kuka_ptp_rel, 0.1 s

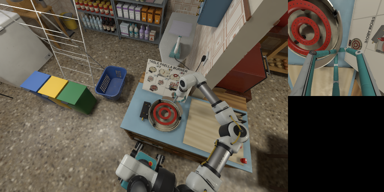R joints 97 22 -90 74 -88 91 -109, 610 -10 911, 1 1 -100, 95 -31 1, 5, tips 0 -4 197, 10 5 199, -10 6 200. Torso joints 293. Base. Camera 109 25 1799, 42 23 -88, 47 -88 0

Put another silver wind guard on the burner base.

PTP_REL {A1 0.12, A2 -0.24, A3 -0.33, A4 0.34, A5 -0.46, A6 0.05, A7 0.31}
GRIP(4.1)
